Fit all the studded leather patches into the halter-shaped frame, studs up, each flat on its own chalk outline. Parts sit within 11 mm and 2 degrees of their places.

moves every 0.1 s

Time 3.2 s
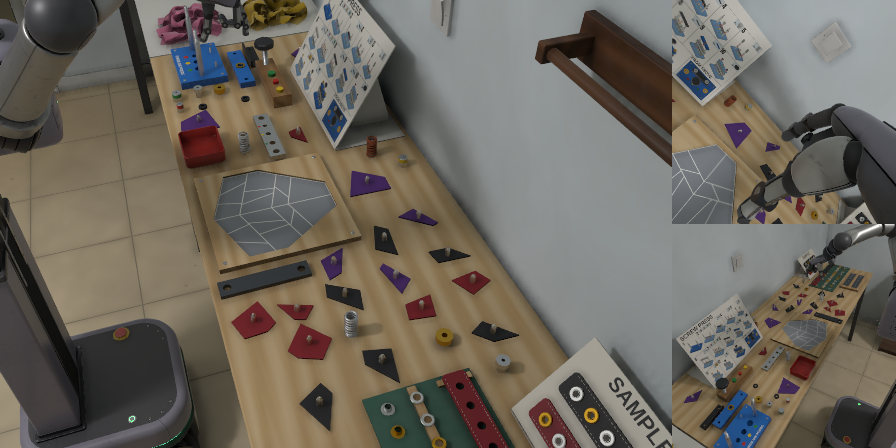C543 R447642543500600500595500530047t513498604i513578605m505537563r491534556e407595460

R548517448500511500500t500505499i500487500
R553525444499512499500t500505498i500487500
R553534443499513499500t500509500i500488500
R552541444499512499500t500510500i500490500
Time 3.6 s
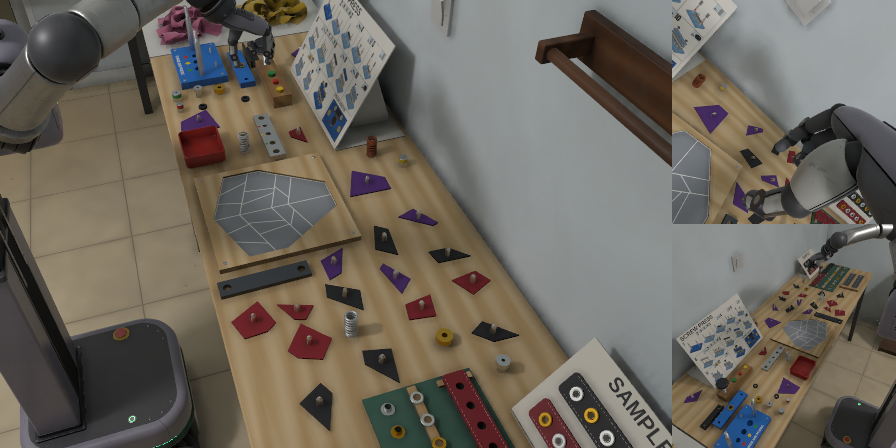C543 R464649525500600500598500518028t513508604i513561605m505536563r491534556e410602451

R549549447500513500500t500511500i500495500
R546556450500513500500t500510500i500497500
R542562455500513500500
R539567458500512500500t500505499i500491498m500500499r500500499
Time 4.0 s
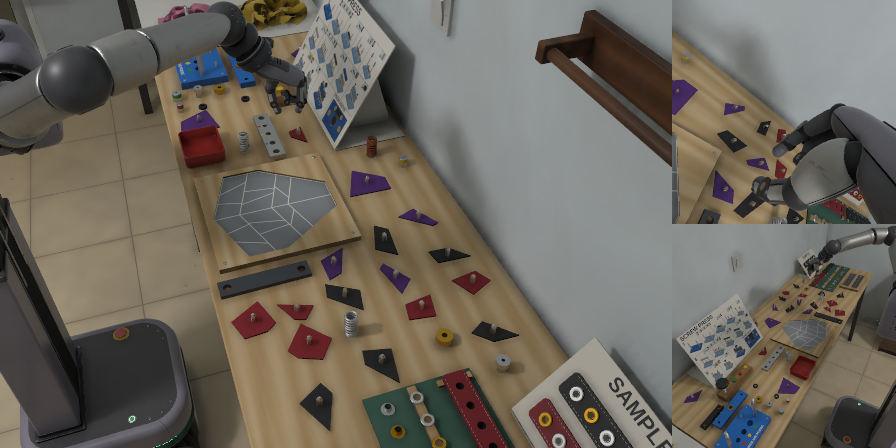C543 R479666509500600500600500504014t513520605i513555605m505536563r491534556e413610446

R535571462499512499500t500501500i500499500m500500499r500500499
R531575466499513499500t500505499i500496499
R527578470499513499500t501515496i502488496m500500498r500500498
R523581475500513499500t500501500i500501500m500500501r500500501
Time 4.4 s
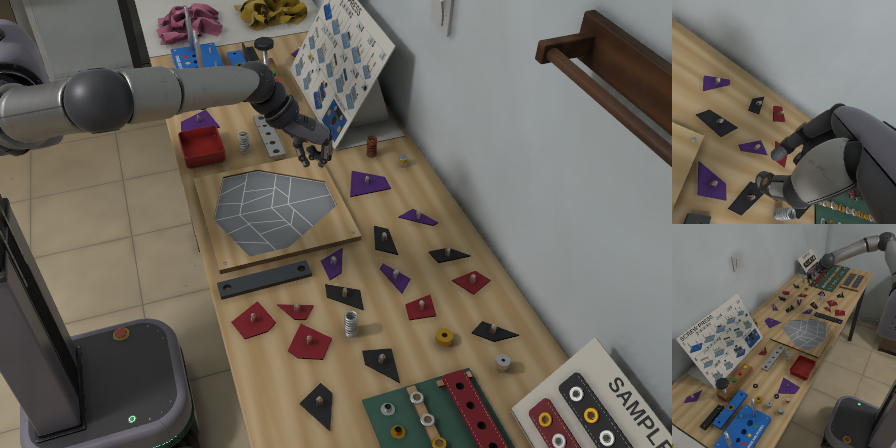C543 R490689497500600500600500491003t513526603i514548604m505536561r491534554e419618447

R519583479500512499500t499498501i499506501m500500501
R515584483500512500500t499494502e525540521
R511581487500512500500e523543522
R507575492500511500500
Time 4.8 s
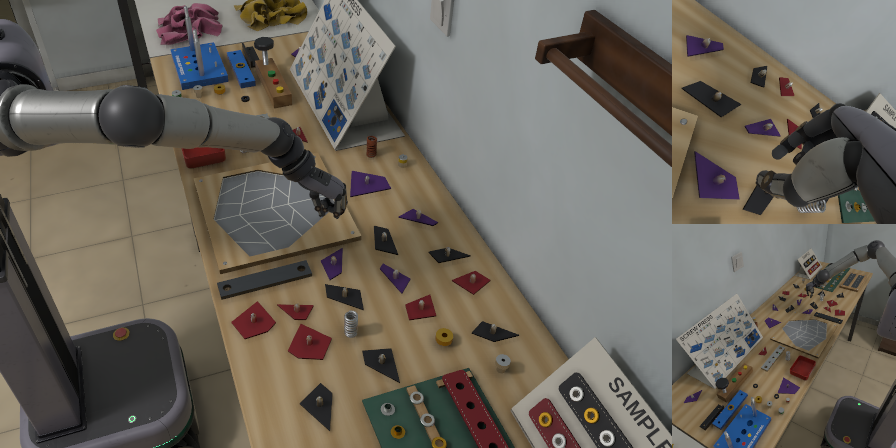C543 R496715491500600500597500477008t513525604i513553605m505537562r491534556e427630453

R504563495500509499500
R501549498500507499500
R500531499
hold
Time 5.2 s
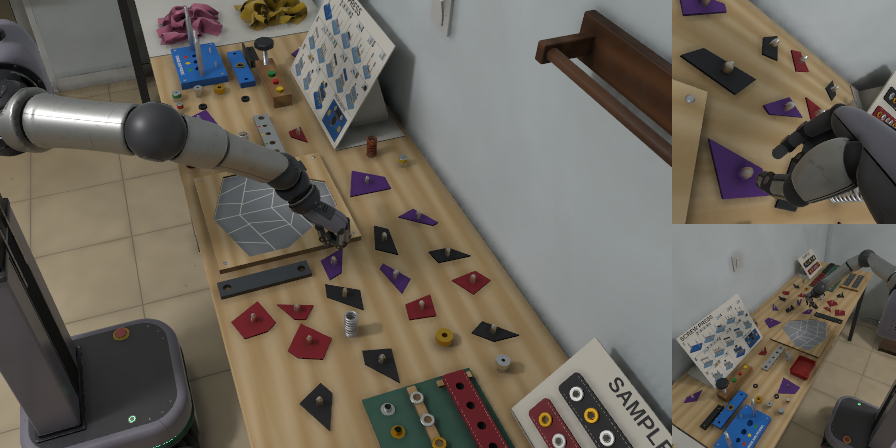C543 R497733490500600500595500469009t512524604i513554605m505537562r491534556e431640459

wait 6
R498498501
hold
hold
hold
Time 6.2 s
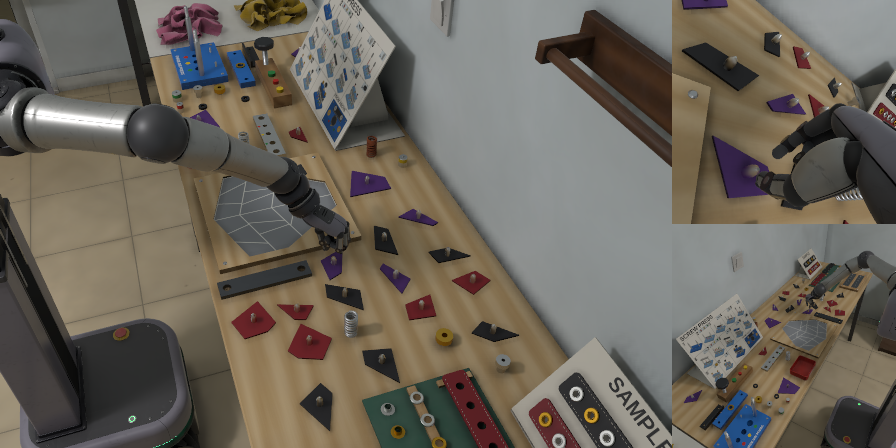C543 R497734490500600500595500468009t512524604i513554605m505537562r491534556e431641459

R499509500
R498519500
R498523500
R498520500
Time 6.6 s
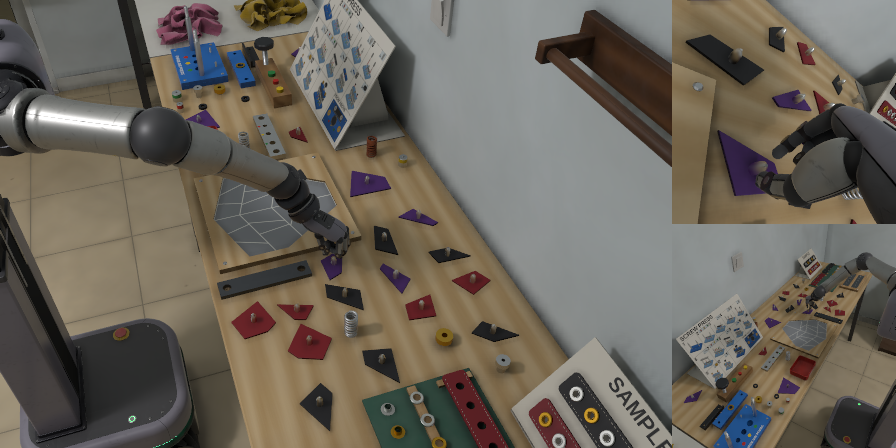C543 R497737490500600500595500468009t512524604i513554605m505537562r491534556e432644461

R499512501
hold
hold
Rt500505500i500498501
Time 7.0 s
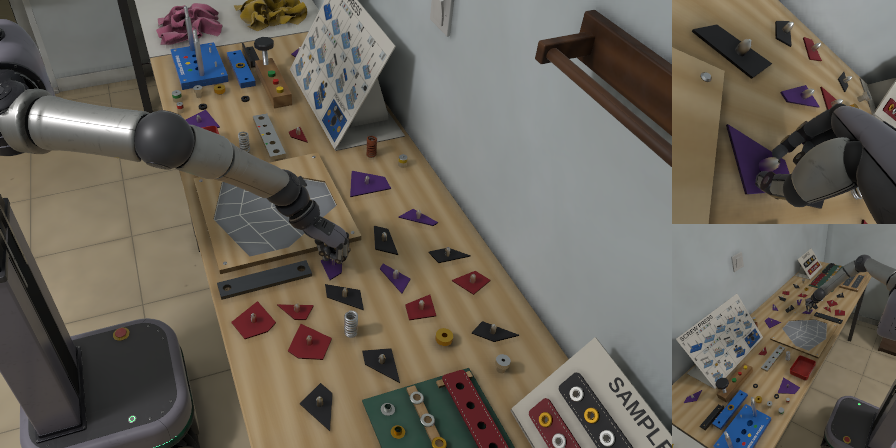C543 R497742490500600500595500468009t512524604i513554605m505537562r491534556e432646462

Ri500497501
Rt500505500i500496500
Rt500505500i501494500
Rt500502500i500496500
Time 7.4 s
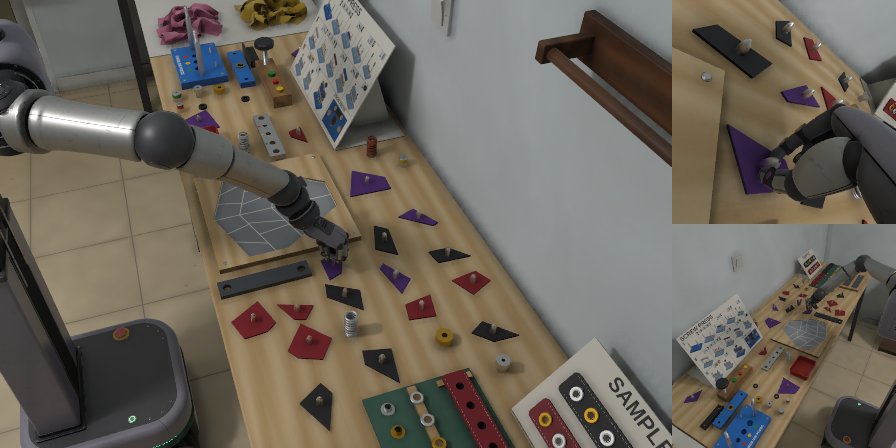C543 R497742490500600500595500468003t513528605i513551606m505536562r491534556e432646462

Rt501504498i501494498m500500499r500500499
Rt501506497i501493497m500500497r500500497
Rt501509497i501492497
Rm500500497
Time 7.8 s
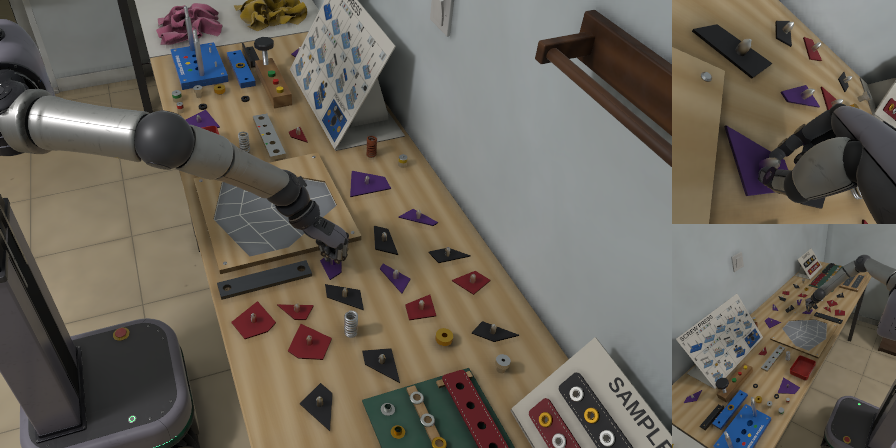C543 R497742490500600500595500468002t513529604i513549605m505537561r491534554e432646462

Rm500500497r500500498
Rr500500498
hold
Rm500500498r500500498
R499497500
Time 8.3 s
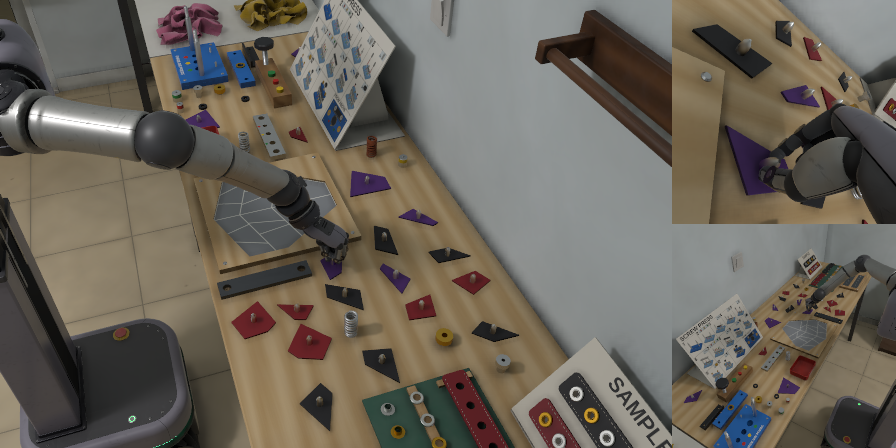C543 R497742490500600500595500468001t513529604i513549606m505537557r491534550e432646462

R499486500500499500500t500506499r500501498
R497474501500496500500i501494499r500501499
R490465503500485500500r500501500
R481463506500472500500t501506499i501495499m500500501r500500501
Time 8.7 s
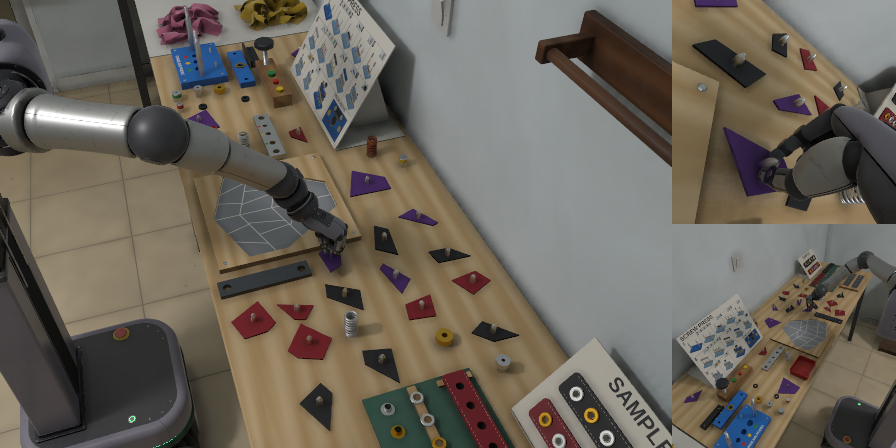C543 R496735490500600500597500476002t512529605i513550606m505537556r491535549e431641459

R468469508500461500500e480475459
R459477511500455500500m500500502r500500501e477480457
R452486514500453500500t501505498r500500501
R449492515500452500500
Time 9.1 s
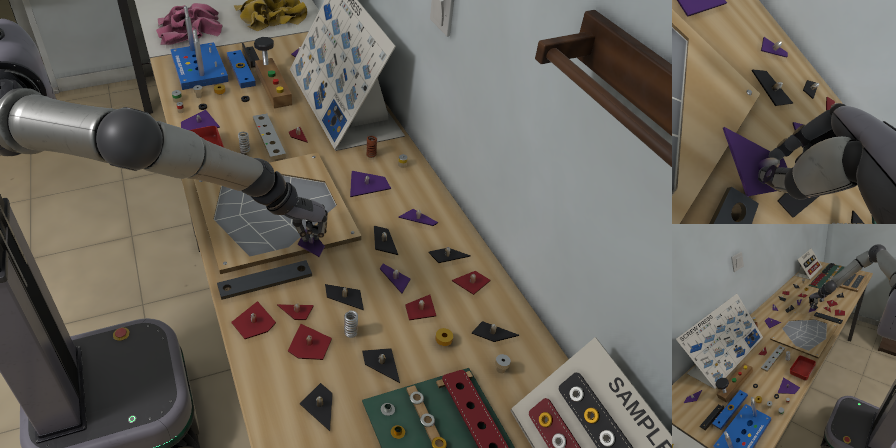C543 R484728493500600500597500523002t513529605i513550606m505537558r491535551e425634447

R447496516500451500500
R447498516500451500500t501505499r500499501
R447500515500451501500
R448502514500452501500
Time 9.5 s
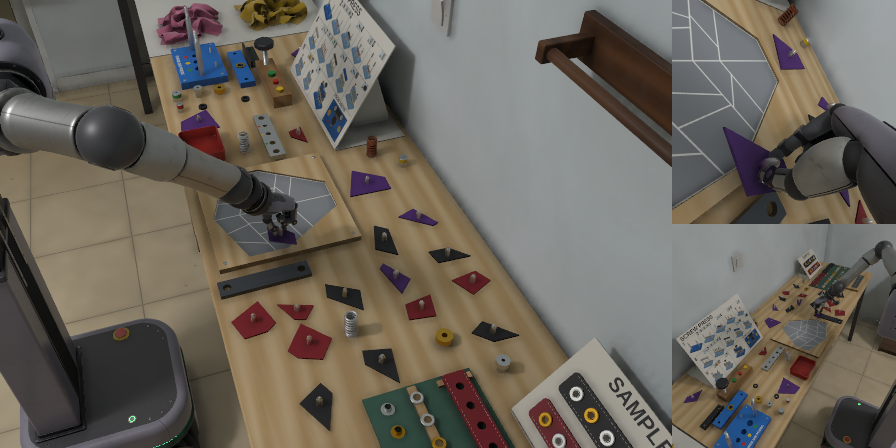C543 R468727498501600500573500569002t513529605i513550606m505537558r491534552e420630441

R454509512500455501500
R461516510500459501500
R474523507500470501500
R485525504500481501500
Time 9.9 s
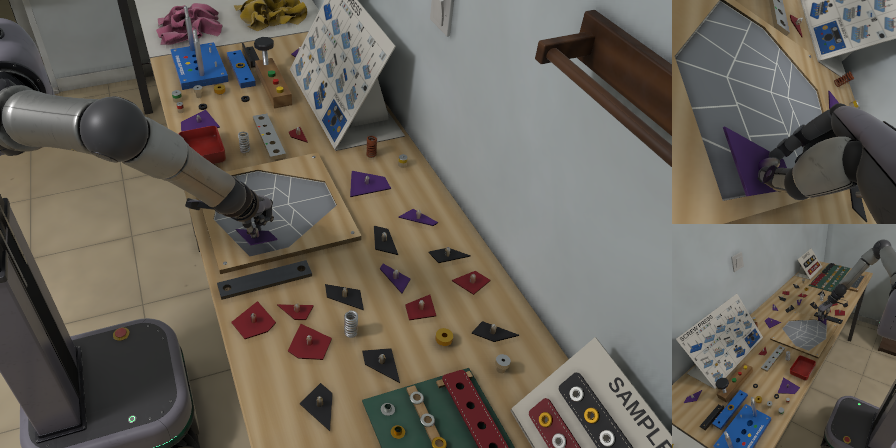C543 R456732500500600500539500592002t513529605i513550606m505537558r491534552e421628444

R494519502
hold
R499504501
hold
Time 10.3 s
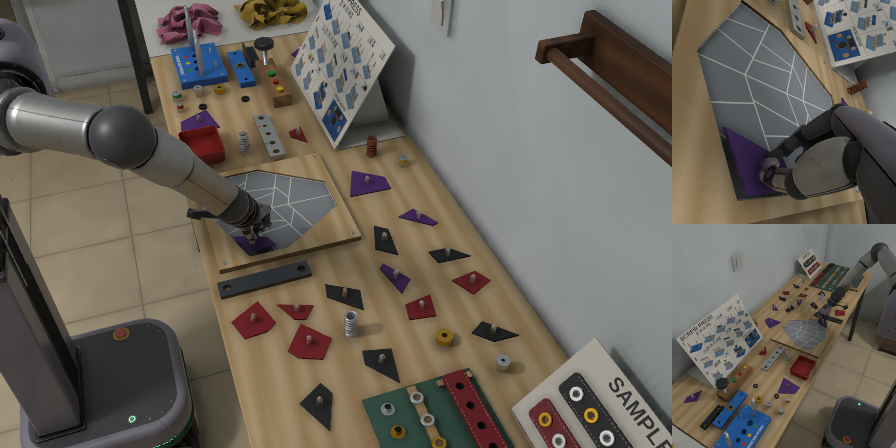C543 R455736501500600500534500594002t513529605i513550606m505537558r491534552e423632445

hold
hold
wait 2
R500502501502503499500
R501505500504505499500
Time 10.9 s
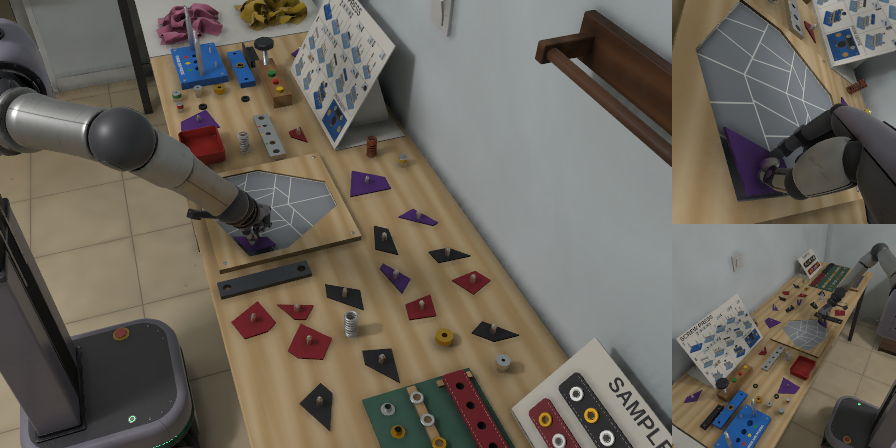C543 R456737501500600501535499594002t513529605i513550606m505537558r491534552e423632444

R501508500504505499500
R500508499
R500506498
R499504498
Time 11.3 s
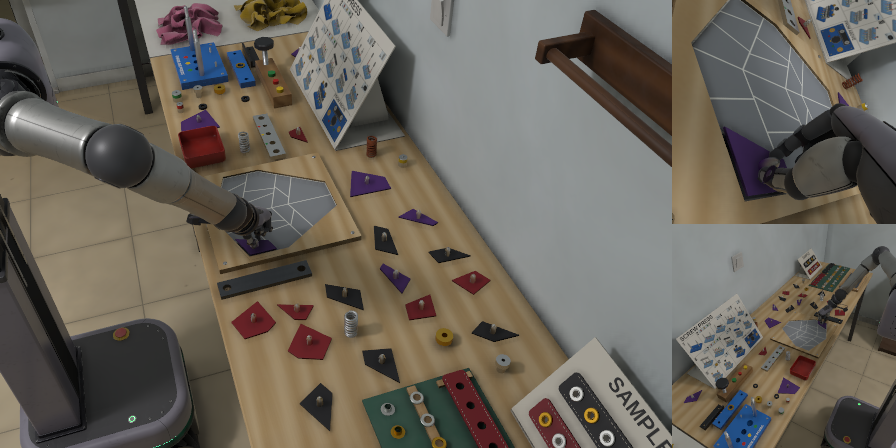C543 R456739500501600504538496592002t513529605i513550606m505537558r491534552e422637441

hold
R499502499t501504499i500496499
R499501500t500501500i500499500
Rt500499500i500501500
Rt500498500i500502500
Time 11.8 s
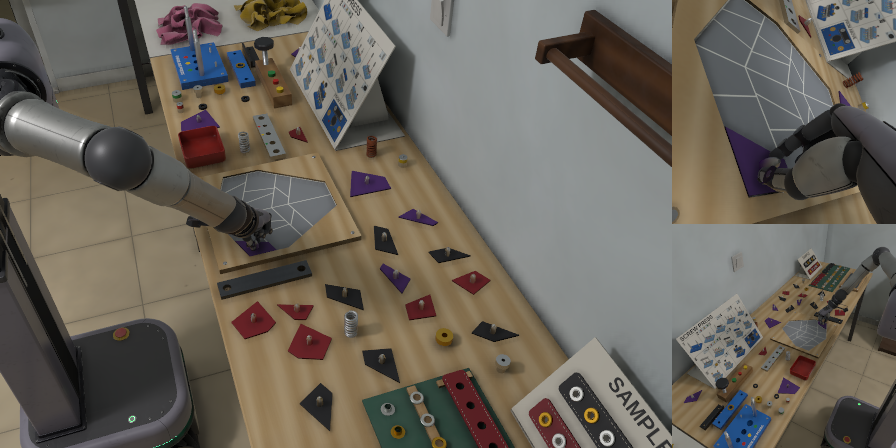C543 R456740500501600504538496592003t513528605i513551606m505537558r491534552e421638440

Rt500496500i500503500
Rt500495500i500504500
Ri499504499m500500502r500500502
Rt500499499i499502499r500500503
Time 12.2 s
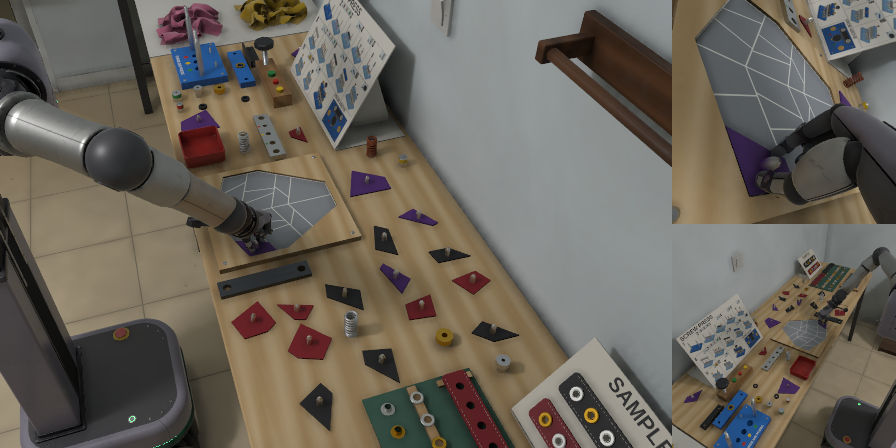C543 R456740500501600504538496592009t512524605i513554606m505537558r491534552e421638440

Rm500500502
Rm500500502r500500502
hold
Rm500500502
Ri500499500
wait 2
R499487501498501500500
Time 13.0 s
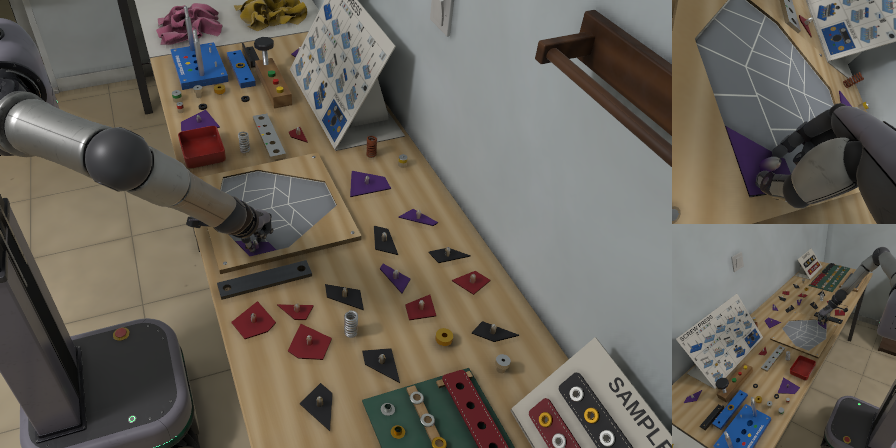C543 R456740500501600504538496592009t513524604i513554605m505537562r491534555e421638440

R500475498496503500500
R506464485496511501500
R512463467497520501500
R519472447499528500500
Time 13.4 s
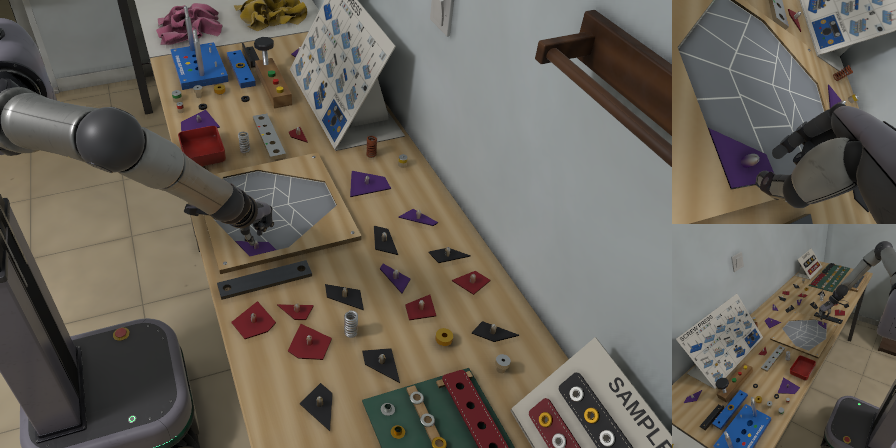C543 R457733498500600501543499590009t513524604i513554605m505537562r491534555e419629440

R524483433500532500500
R527493425500535500500
R528497422500536500500
R529499422500536500500
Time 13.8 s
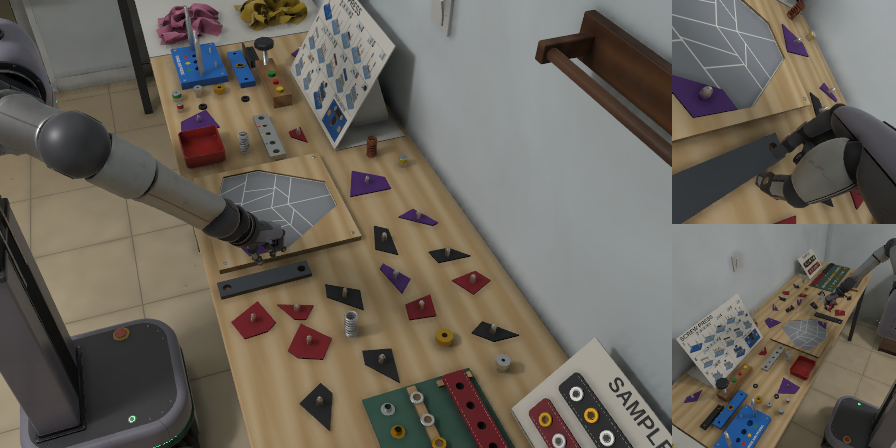C543 R466727474500600501575499567009t513524604i513554605m505537562r491534555e411626431

R529499421499536500500
R529499421499536500500
R529499421499536500500
R529499421500536500500
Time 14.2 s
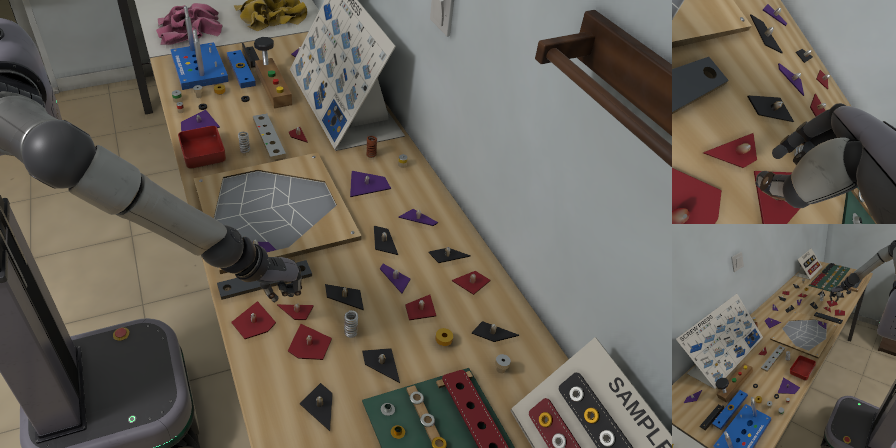C543 R474727453500600500593500538009t513524604i513554605m505537562r491534555e407627428

R528499421500536500500
R528499420499536500500
R528500422499536500500e528508526
R527504428499534499500e535516533
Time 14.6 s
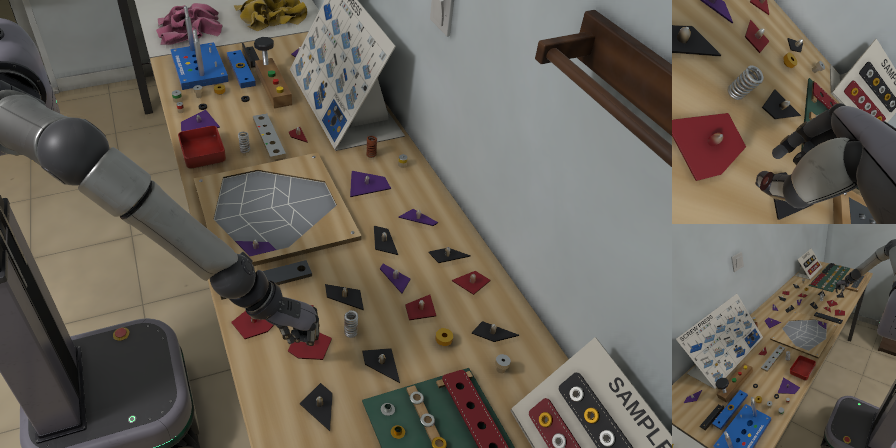C543 R484728424499600501600501495009t513524604i513554605m505537562r491534555e412628432

R524510439499530499500
R519516457499524499500
R513519473499518499500
R507516487
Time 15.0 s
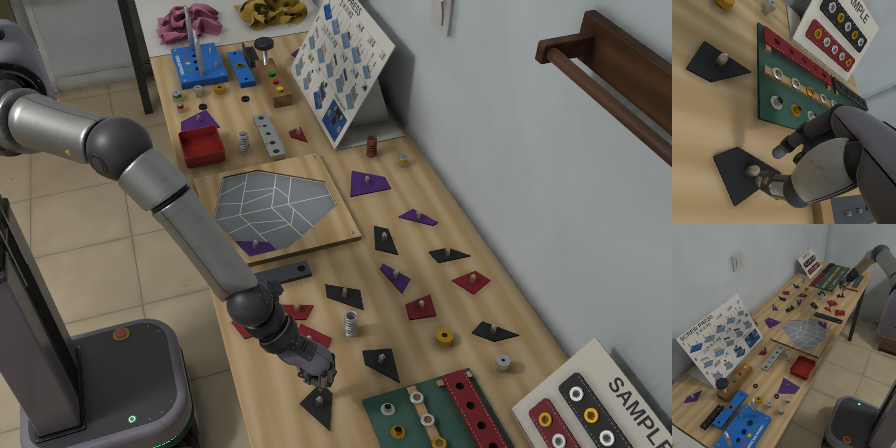C543 R491732408500600500594500466009t513524604i513554605m505537562r491534555e423636443

hold
hold
hold
hold
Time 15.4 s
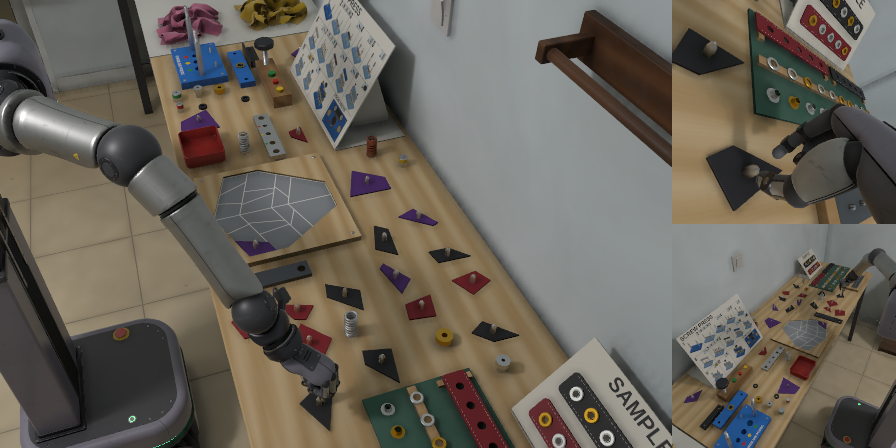C543 R491734406500600500592500462009t513524604i513554605m505537562r491534555e424640444

hold
R498509501
R498518501
R498522501
R498519500
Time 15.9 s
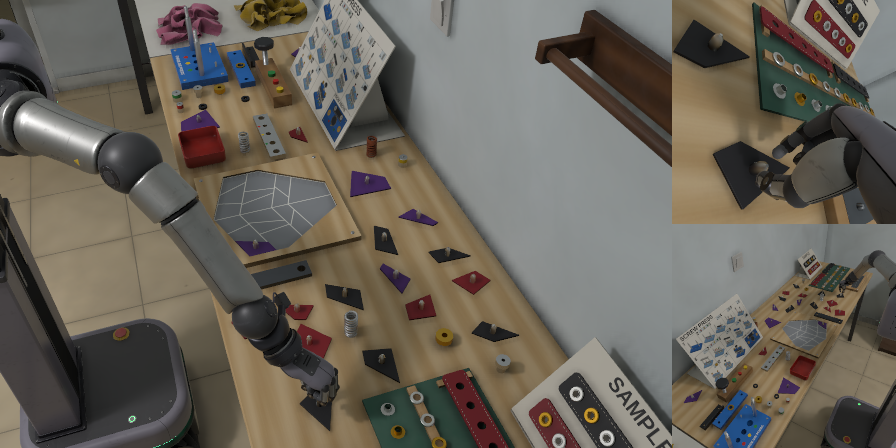C543 R491737406500600500592500462009t513524604i513554605m505537562r491534555e424643443

R499512500
hold
hold
Rt500503500i501495500
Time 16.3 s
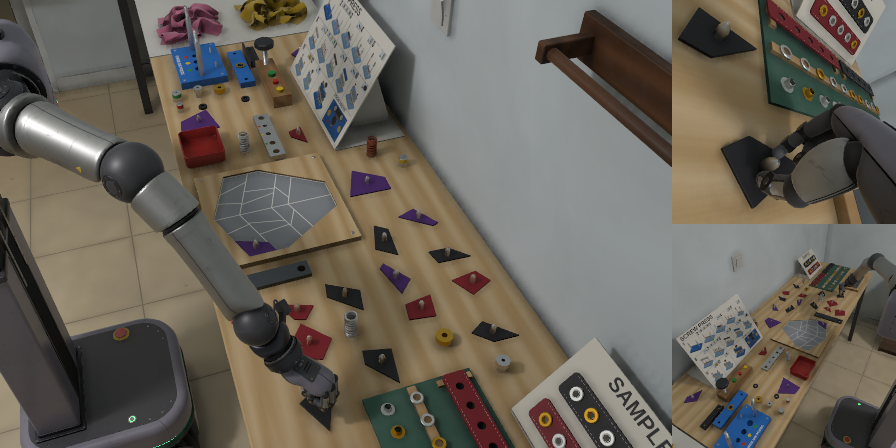C543 R491742406500600500592500462009t513524604i513554605m505537562r491534555e424646443

Rt500504500
Ri501494500
Rt500503500i500494500
Rt500499500i500498499
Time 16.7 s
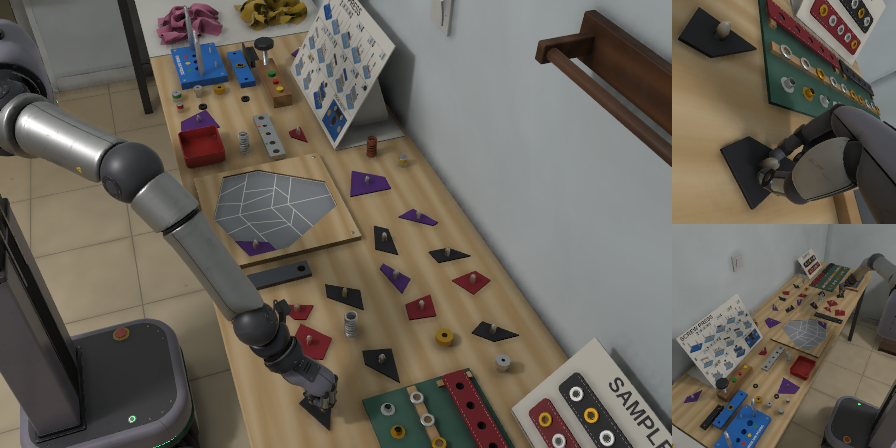C543 R491742406500600500592500462003t513527604i513549606m505537562r491534555e424647443

Rt501504499i501495498m500500499r500500499
Rt501506498i501495497m500500497r500500497
Rt501508498i501494498
Rt500507498m500500497
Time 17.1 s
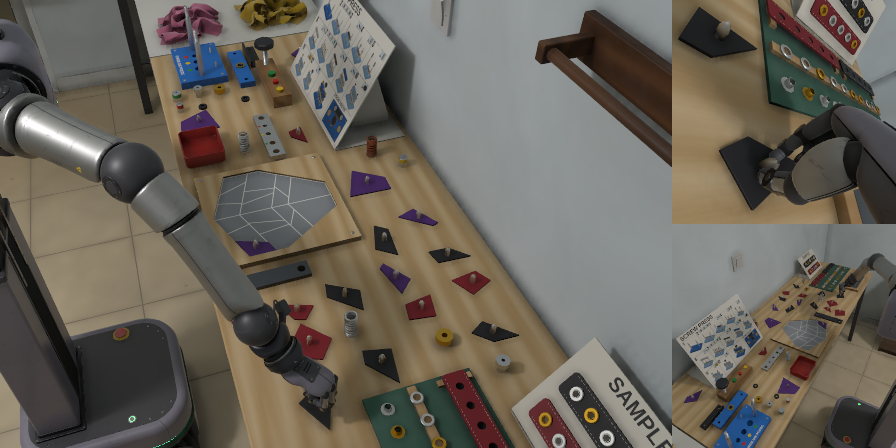C543 R491742406500600500592500462003t513527604i514548605m505537560r491534553e424647443

Rm500500497r500500498
Rr500500498
Rm500500497r500500498
hold
R499496501t501505499r500501499
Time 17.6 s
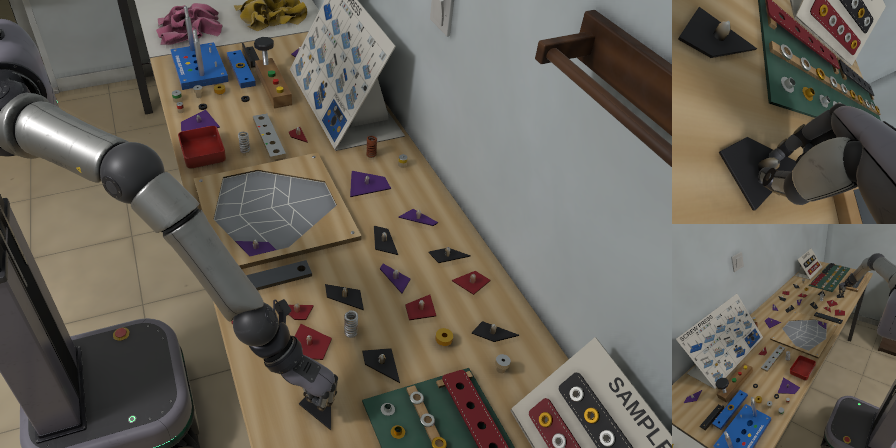C543 R491742406500600500592500462002t512528604i514548605m505537556r492534550e424647443

R499485502t501504499i501495499
R497472504500497500500i501496499
R492461518500488500500t500503499m500500501
R484458536500478500500i500497499r500500501
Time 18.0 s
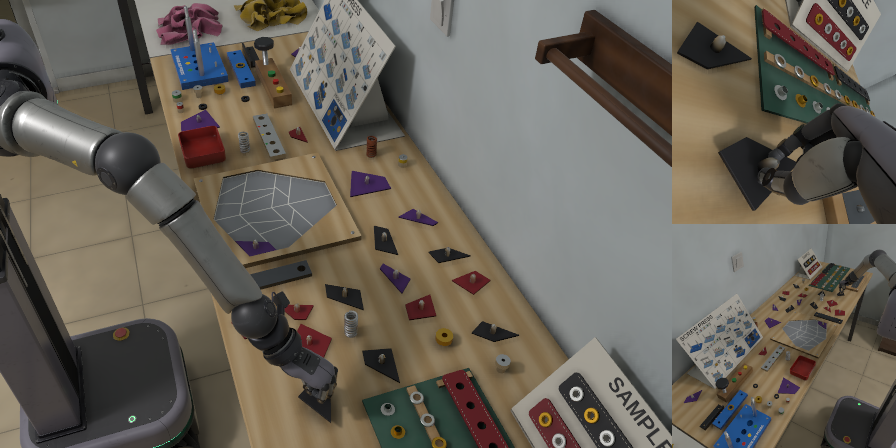C543 R491736407500600500594500465003t513527604i514548606m505537556r491535550e423640442

R477467558500469500500m500500502
R472480574500463500500
R470490584500460500500r500500501
R470495588500459500500t501503500
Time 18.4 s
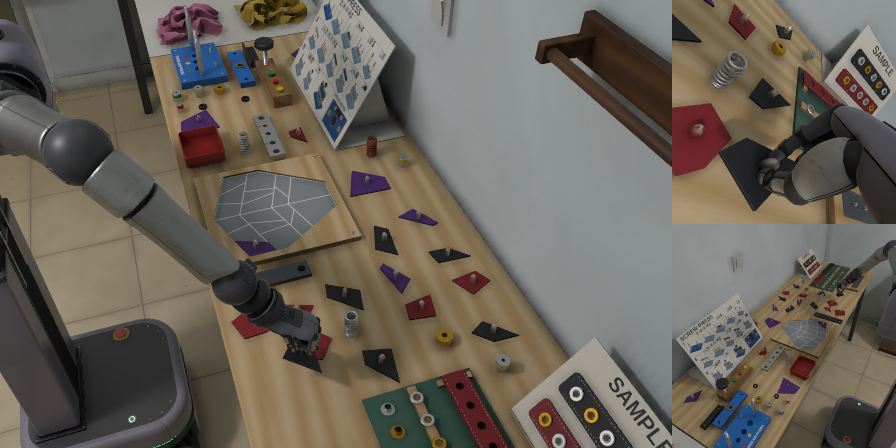C543 R483728426500600499600500499003t512527604i513548605m506537557r491535551e411628431

R469497588501460500500
R468498587501460500500m500500501
R467499587501460500500
R468499586500460500500
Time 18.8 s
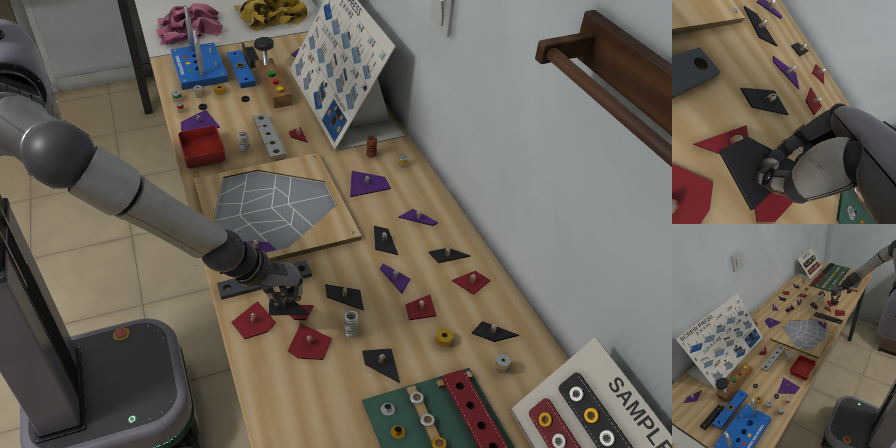C543 R474727453500600500591500541003t513527605i513548605m506537558r491535551e407626428

R467500586500460500500
R468500585500460500500
R467500586500460501500
R467500585500460501500e530493538
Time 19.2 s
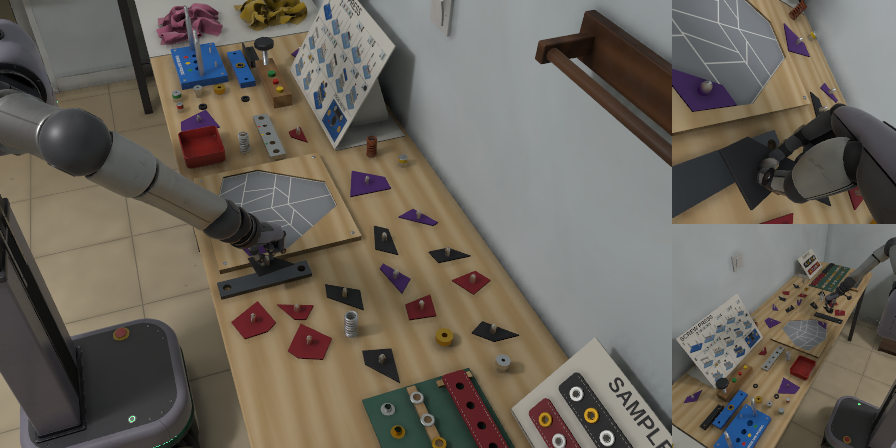C543 R465727476501600499570500572003t513527605i513548605m506537558r491535551e413625434

R467500586500460501500e533493547
R467500586501460500500e533495553
R467499586501460500500e531496559
R467499586501460500500
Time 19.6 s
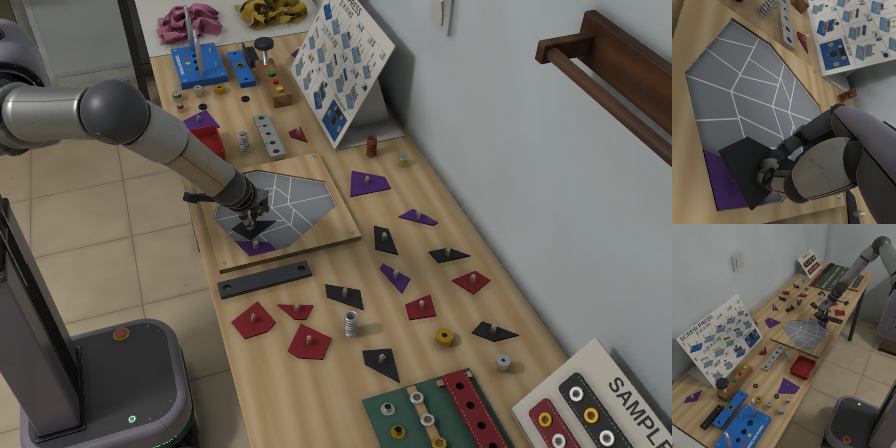C543 R455727503500600499533501594003t513527605i513548605m506537558r491535551e423623450

R467499586501460501500
R467501584500461501500
R470507578500463501500
R473515568500467500500
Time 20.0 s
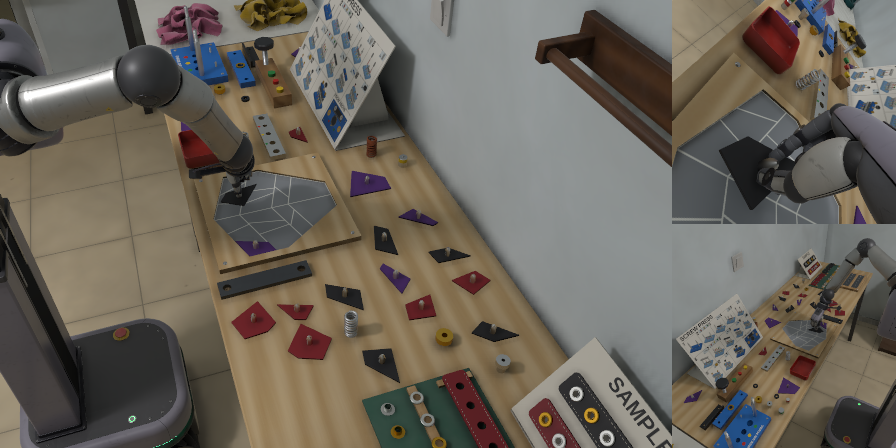C543 R444728532500600499486501599003t513527605i513548605m506537558r491535551e430623473

R481523547501476500500
R488526527501485500500
R495521511
R498512503
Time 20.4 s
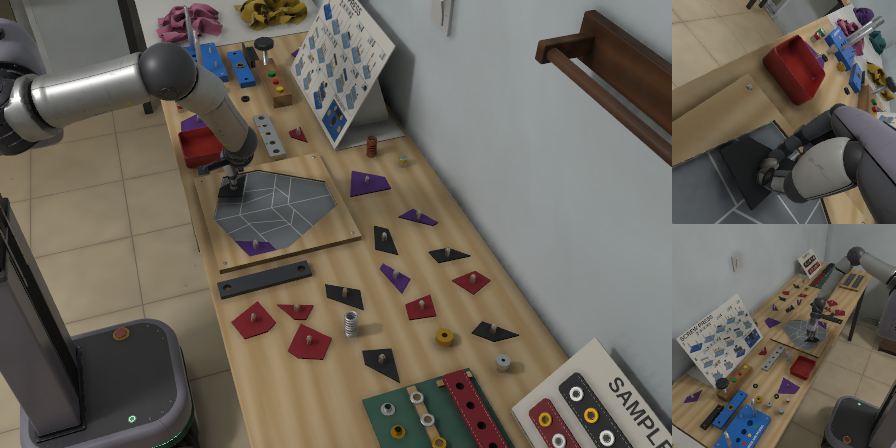C543 R439735544500600500465500594003t513527605i513548605m506537558r491535551e432630486

hold
hold
hold
R499502501499500500500
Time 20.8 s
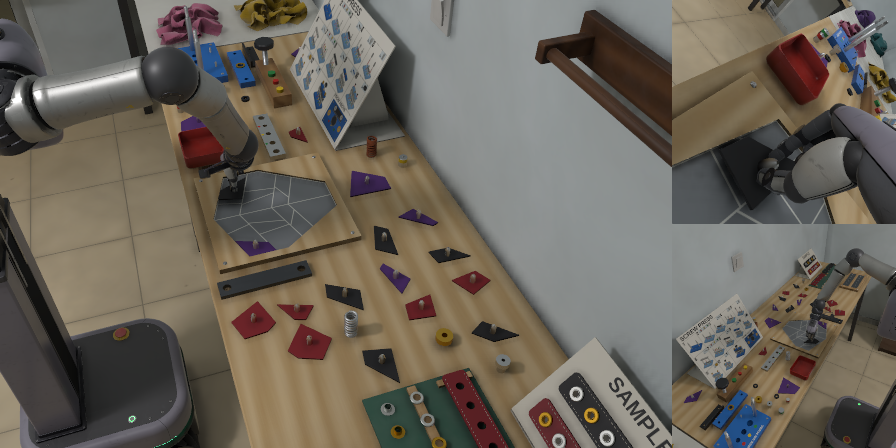C543 R439736544500600500464500593003t513527605i513548605m506537558r491535551e432631486

R499505502498500501500
R499508503
R499509502498500500500e500505510
R498507501
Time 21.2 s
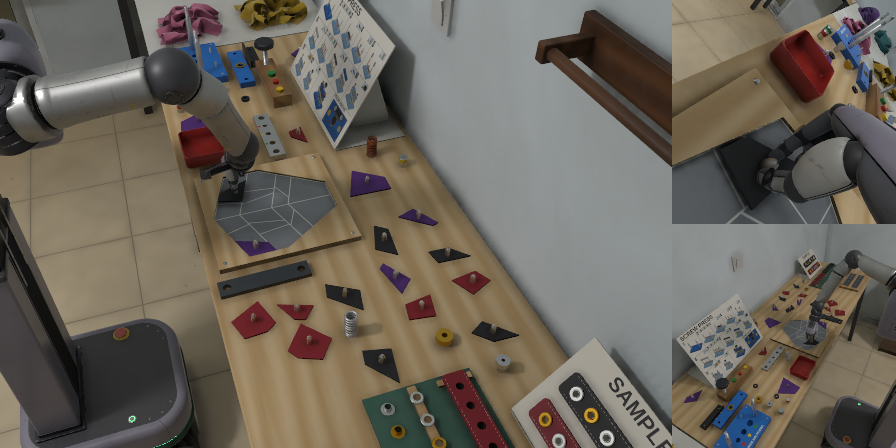C543 R439739544499600498464501593003t513527605i513548605m506537558r491535551e432633488

R497504501
R497502500
R498502500t500503499i500498499
Rt500501500i500499500
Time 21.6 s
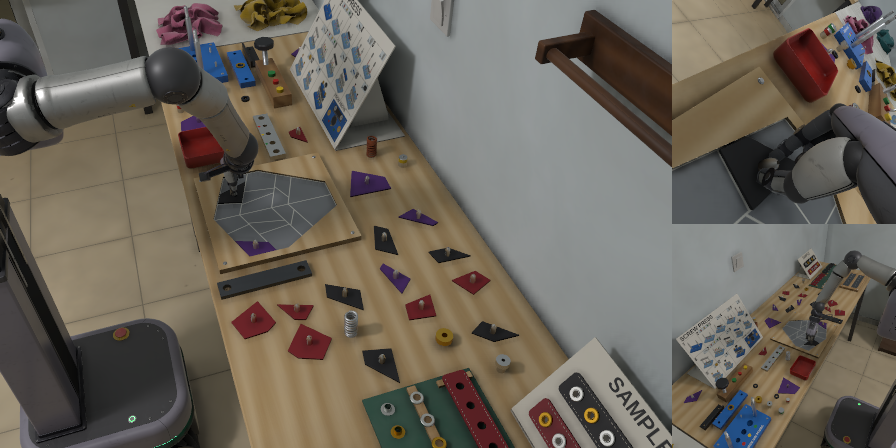C543 R439740544500600498464502593003t513527605i513549605m506537558r491535551e432633489

Rt500499500i500501500
Rt500497500i500502500
Rt500496500i500503500
Rt500496500i499504500
Rt500499500i499504500m500500501r500500502
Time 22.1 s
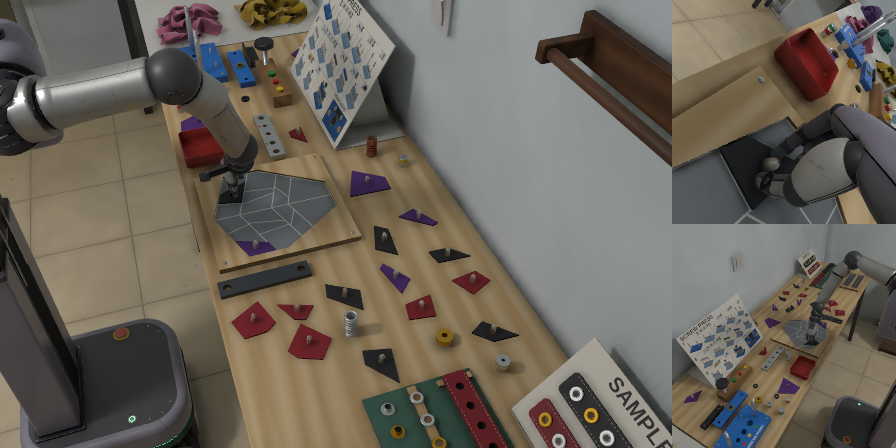C543 R439740544500600498464502593009t513523605i513552605m506537559r491535551e432634489

Rm500500502r500499503
Rt500501500m500499503r500499503
Rt500501500i500501500
Rm500500502r500500501
Rr500500501
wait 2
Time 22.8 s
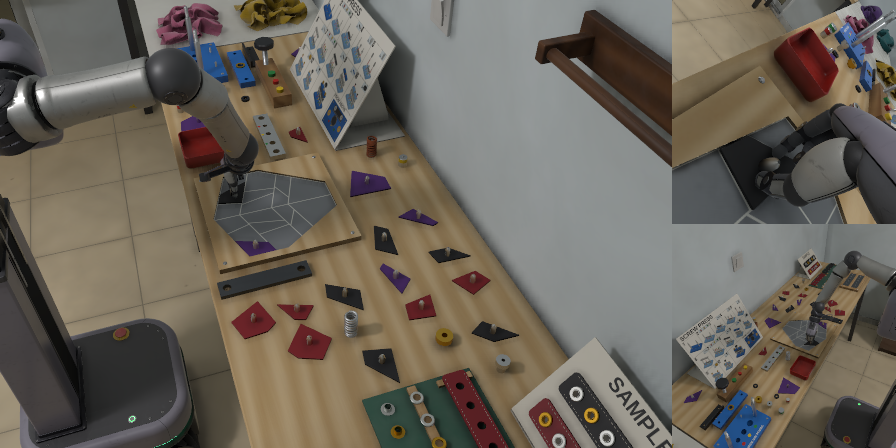C543 R439740544500600498464502593009t513524605i513554605m506537562r492534555e432634489

R499486500501501500500
R500473496502503500500
R504463480502512500500
R507462459502521500500
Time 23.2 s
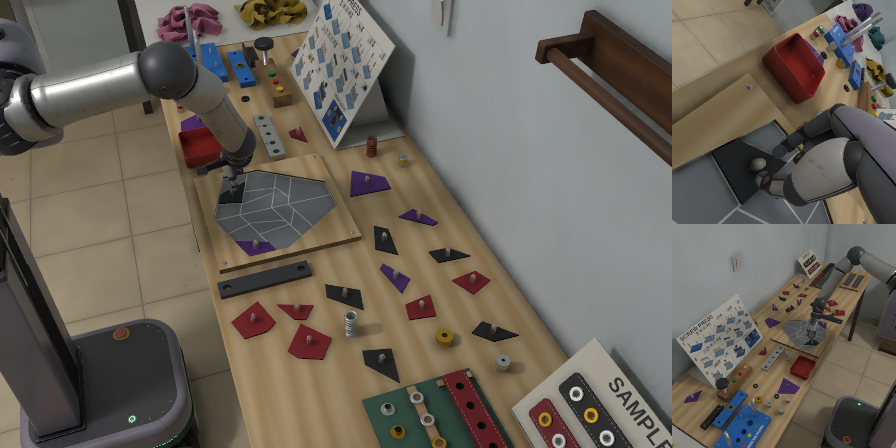C543 R440733541500600499470501595009t513524605i513555605m506537562r492534555e432629485

R511472438501529500500
R514483424501533500500
R516493416500535500500
R516498414500536500500
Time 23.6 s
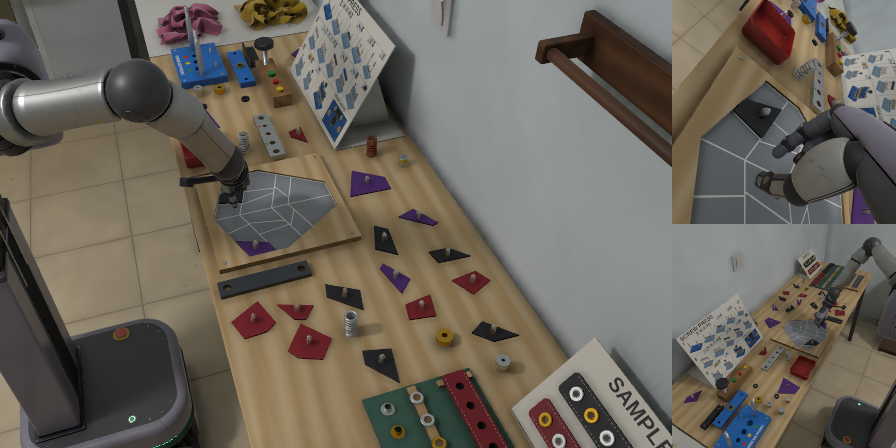C543 R445727518500600501505499600009t513524605i513555605m506537562r492534555e427623461

R516500413499536500500
R515500413499536500500
R516500413499536500500
R516500413500536501500
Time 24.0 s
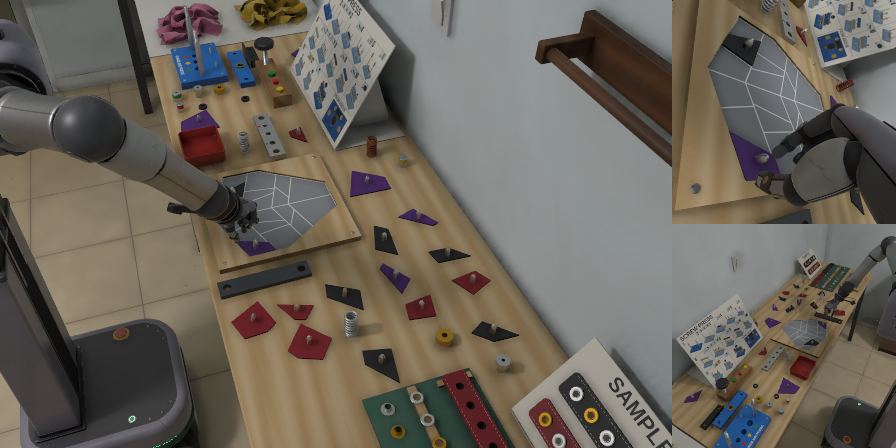C543 R451727490500600500543500590009t513524605i513555605m506537562r492534555e415623438

R517500413500536500500
R517501414500536500500
R515506419499534500500
R514511428499531500500
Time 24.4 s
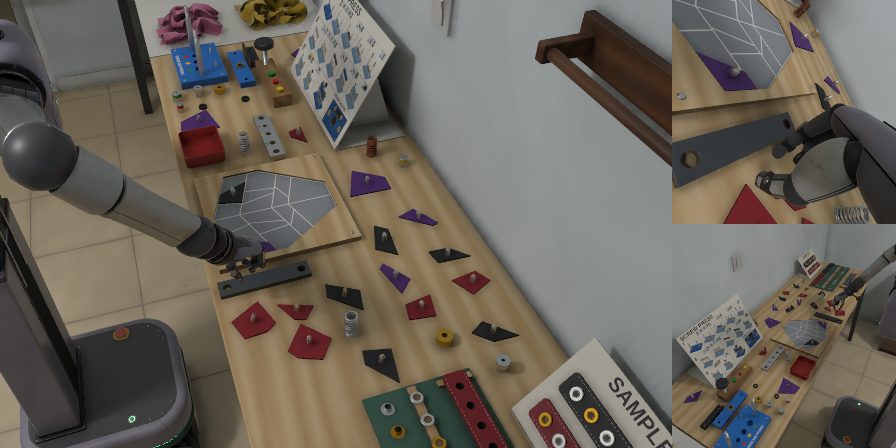C543 R456728464500600501573499568009t513524605i513555605m506537562r492534555e402625425

R510518446499525501500
R507521464499519500500
R504517481499512500500
hold
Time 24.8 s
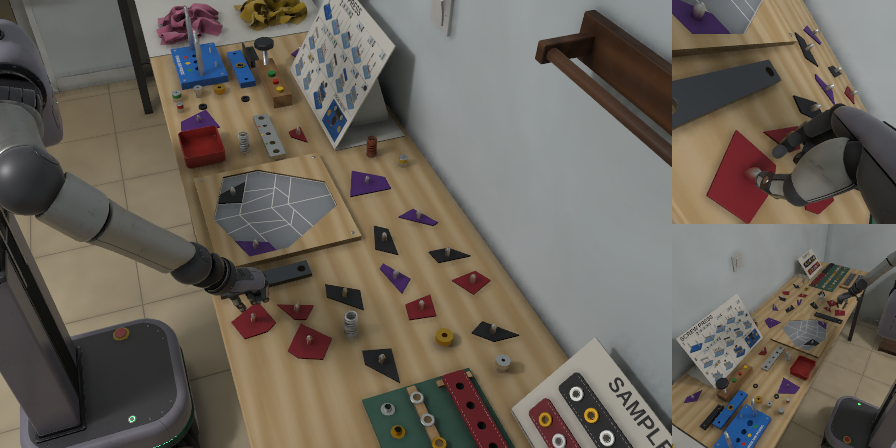C543 R458734452500600500585500552009t513524605i513555605m506537562r492534555e398631420

hold
hold
R500500500500500500500
hold
hold
